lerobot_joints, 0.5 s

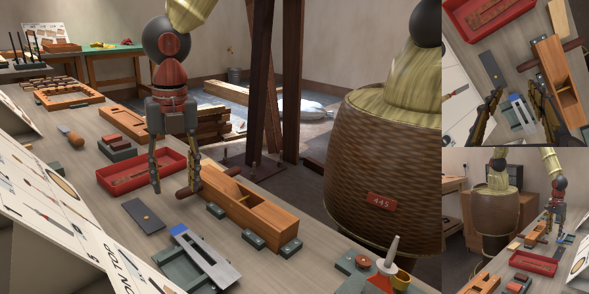R joints 36 25 36 83 0 36 -92, 509 -345 882, 0 0 -100, -84 55 0, 62. Torso joints 267. Camera 852 52 1209, -70 -57 -43, -63 78 2
{"j1.pos": 35.8, "j2.pos": 24.6, "j3.pos": 36.5, "j4.pos": 83.1, "j5.pos": -0.2, "j6.pos": 35.5, "j7.pos": -92.4, "grip.pos": 47, "t1.pos": 266.7}

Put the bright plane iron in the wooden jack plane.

{"j1.pos": 27.9, "j2.pos": 24.3, "j3.pos": 37.2, "j4.pos": 84.0, "j5.pos": 0.0, "j6.pos": 34.2, "j7.pos": -106.1, "grip.pos": 47, "t1.pos": 266.7}
